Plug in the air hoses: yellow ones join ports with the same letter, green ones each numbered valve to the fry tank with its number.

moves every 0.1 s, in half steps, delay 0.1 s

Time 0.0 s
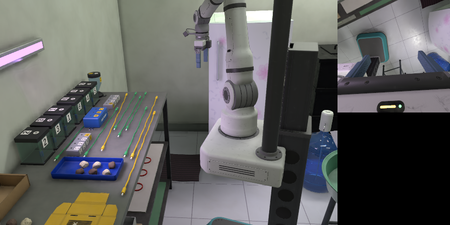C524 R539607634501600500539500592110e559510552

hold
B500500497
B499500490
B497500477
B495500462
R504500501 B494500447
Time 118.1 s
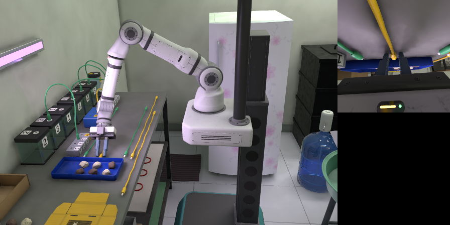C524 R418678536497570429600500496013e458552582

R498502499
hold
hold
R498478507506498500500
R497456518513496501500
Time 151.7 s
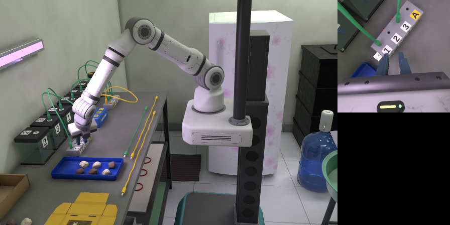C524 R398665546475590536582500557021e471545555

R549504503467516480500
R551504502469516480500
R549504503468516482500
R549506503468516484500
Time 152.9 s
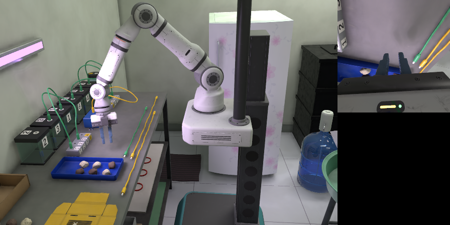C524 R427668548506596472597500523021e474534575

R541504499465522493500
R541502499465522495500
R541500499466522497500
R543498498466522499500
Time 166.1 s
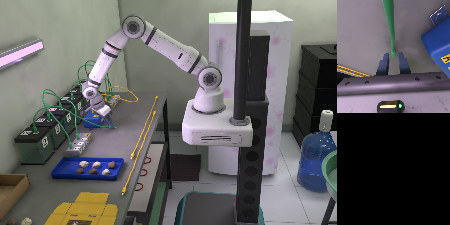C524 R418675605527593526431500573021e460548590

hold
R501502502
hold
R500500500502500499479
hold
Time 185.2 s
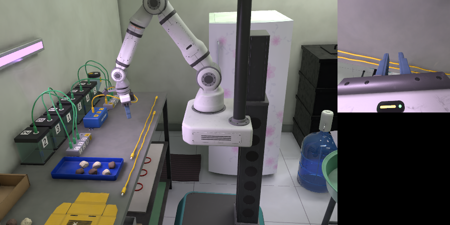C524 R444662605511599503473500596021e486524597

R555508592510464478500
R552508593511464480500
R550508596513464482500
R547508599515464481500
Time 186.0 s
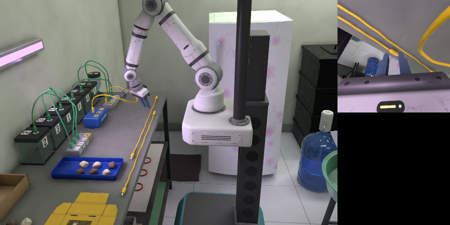C524 R465665646531590530429501570021e484528614

R524506607518462489500
R520506609520462488500
R516504608520462490500
R512504607521462492500
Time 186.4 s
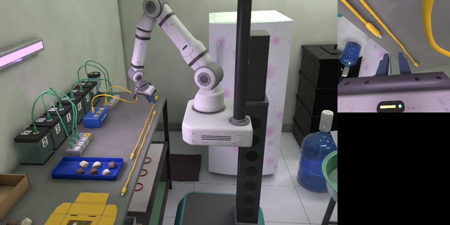C524 R470667667528584547413501550021e484532623

R509500606519462495500
R505500605519462495500
R501504599519464495500
R499510592518468497500
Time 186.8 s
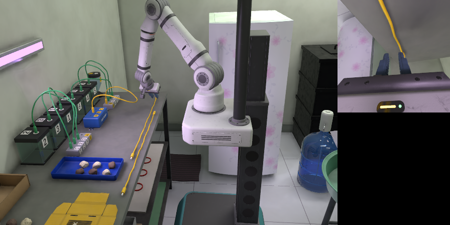C524 R472667688518576563404501526021e487535633

R497518571512478499500
R497524549506486500500
R496518524
hold
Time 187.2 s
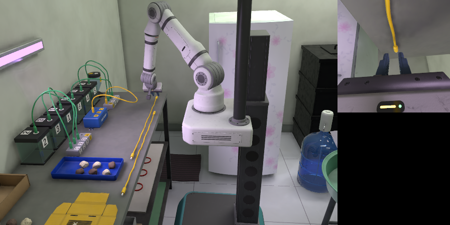C524 R472671700510571569401500513021e487541641

hold
R498500501
hold
R500506506
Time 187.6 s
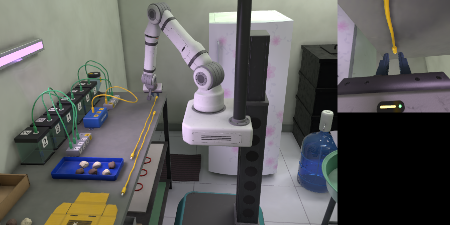C524 R471671701509571570401500513021e487541641

R498516515502498499500
R498524523500496500500
R501526525
R502520522
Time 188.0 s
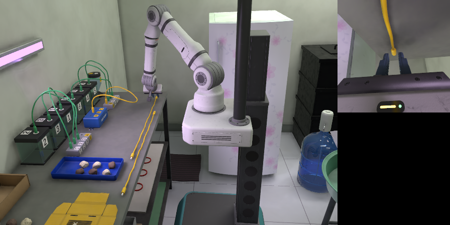C524 R471675704508571570401500511021e486544645

R502516516
R499510513
hold
hold
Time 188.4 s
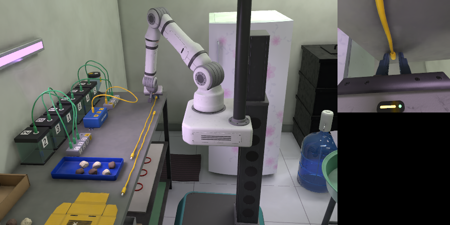C524 R471678707508571570401500511021e486547647

R502502499500500500479
hold
hold
hold
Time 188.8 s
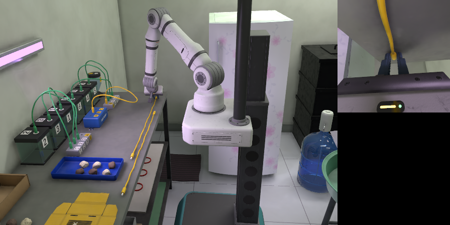C524 R472678707508571570401500511011e486547647

hold
hold
R492478500498504501500
R482456501496510501500
R463444500488518503500
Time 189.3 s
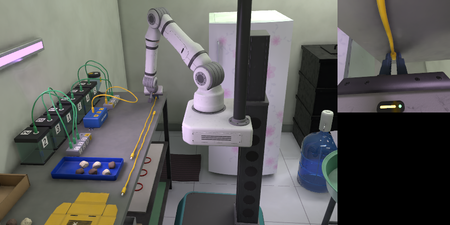C524 R471675708509571569401500513011e487544645

R447448496483526505500
R434454494477530507500
R431462491475530507500
R430466489474528510500
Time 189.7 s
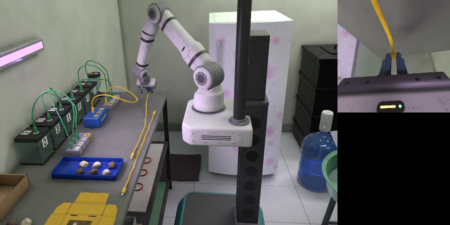C524 R460665707518579558405500530011e486540639

R429468485472528512500
R428464481471526515500
R429462478471524516500
R431462476470522519500
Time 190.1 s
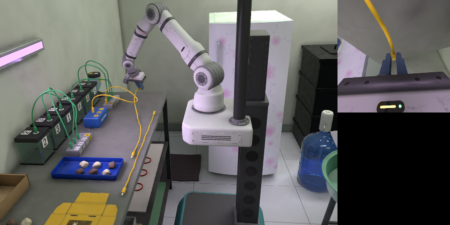C524 R446658704520590539412500547011e485540638

R432460472470522519500
R433456469471520521500
R436454464471518521500
R439452461471518523500
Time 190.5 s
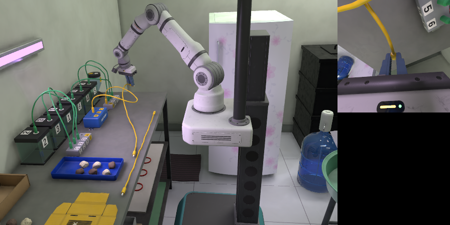C524 R432650698512598517420500560011e484540638

R442452458474518524500
R447450453474518524500
R452452447474518526500
R454456442474516526500
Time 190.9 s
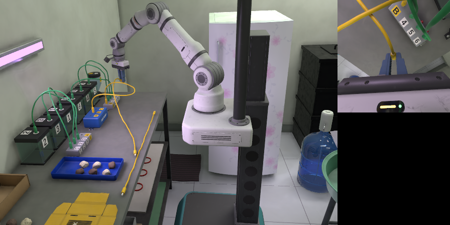C524 R421640689498600498428500569011e486538637

R457462437475516528500
R463472429475516528500
R468482424475516530500
R473502414477516529500
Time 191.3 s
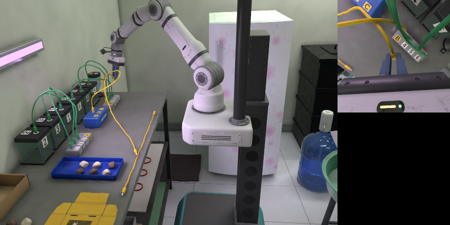C524 R413634676478596483437500577011e490533633

R476520407479518529500
R478538402481518528500
R476548403481518528500
R466556410483516528500
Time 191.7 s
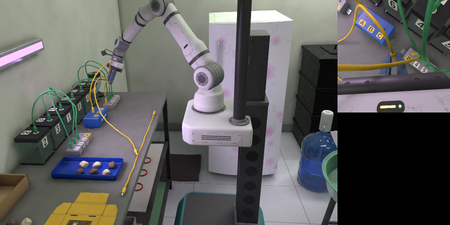C524 R408638657457586474447499585011e491529628

R454556419485518527500
R443546439488516522500
R439534459491514519500
R445528480494510514500
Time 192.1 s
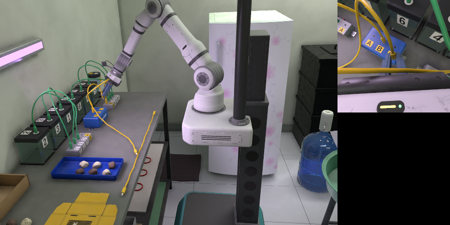C524 R399649642441575471456500590011e483534627

R458528491494506510500
R477524498498504507500
R489522499
hold
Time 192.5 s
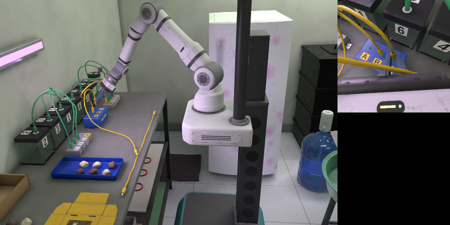C524 R392654640435571472460500592011e478539628

hold
R500500500
hold
hold
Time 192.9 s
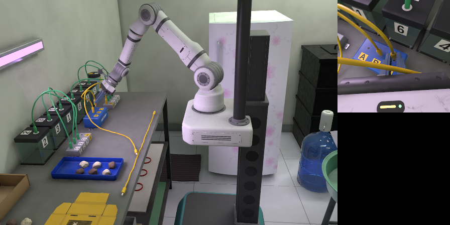C524 R391655640435571472460499592011e478539628

hold
R499504498498500499500
R499510498
R499514498
R500514500498500501500
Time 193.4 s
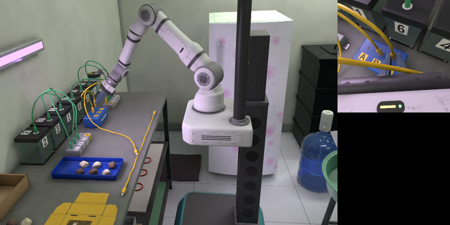C524 R391657640435571472460501592011e477541628

R500512500
R500514500
R500520500501500498500
R500526500503500495500
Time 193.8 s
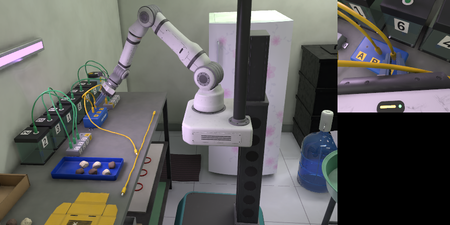C524 R391659640435570471461501592011e476542629

R499532498
R499534498503500495500
R498538499
R498532499
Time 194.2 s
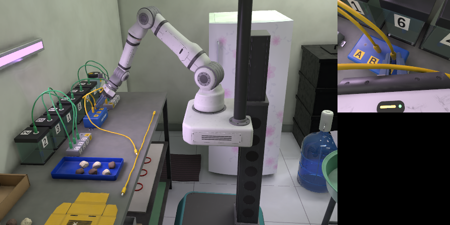C524 R391662640436571472460501592011e474544630

hold
hold
R499520498500500494500
R500510500499500496500
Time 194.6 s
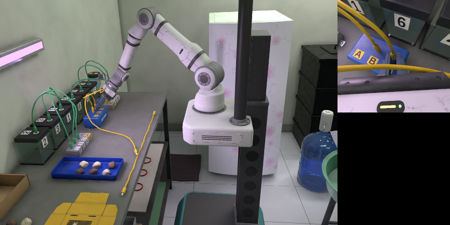C524 R391662640435571471460501592011e474544630

R500502500499500498500
R500496500498500501500
R500494500
hold
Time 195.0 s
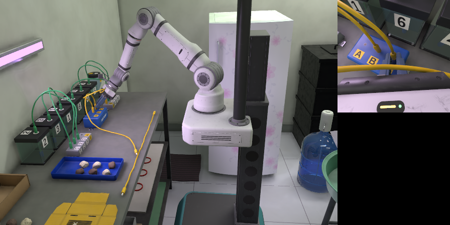C524 R391662640435571471460501592011e475544630

hold
R500494500501500502510
hold
hold
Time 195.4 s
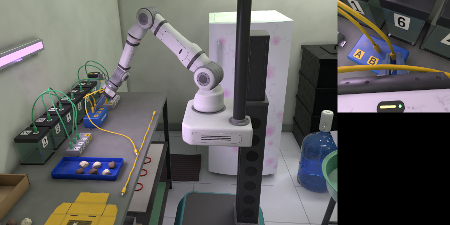C524 R391662640435571471460501592016e475543630

hold
R507494502
R519478507
R533460513503502497500
